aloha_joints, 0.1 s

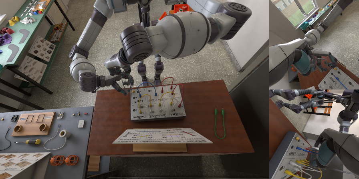R joints 63 47 -32 103 118 -83 -138, 650 -134 159, 40 76 -51, -90 42 -7, 16, tips 24 31 133, 26 82 135, 8 54 92. L joints 115 18 -75 85 113 -77 -42, 670 -159 320, 1 -1 -100, 34 94 -1, 0, tips 24 -50 134, 28 -65 136, 9 -56 79. Torso joints 462. Base. Camera 1030 -27 799, -49 -12 -86, 3 99 -16
[2.007, 0.310, -1.304, 1.491, 1.978, -1.342, -0.734, 0.00, 0.024, -0.050, 0.134, 0.028, -0.065, 0.136, 0.009, -0.056, 0.079, 1.102, 0.816, -0.555, 1.801, 2.059, -1.454, -2.401, 0.14, 0.024, 0.031, 0.133, 0.026, 0.082, 0.135, 0.008, 0.054, 0.092, 0.462, 0.000, 0.000, 0.000]

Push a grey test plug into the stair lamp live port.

[2.008, 0.310, -1.304, 1.492, 1.978, -1.342, -0.733, 0.00, 0.027, -0.067, 0.123, 0.032, -0.049, 0.125, 0.009, -0.056, 0.079, 1.112, 0.798, -0.562, 1.796, 2.048, -1.452, -2.393, 0.09, 0.024, 0.034, 0.133, 0.026, 0.077, 0.135, 0.008, 0.054, 0.092, 0.462, 0.000, 0.000, 0.000]
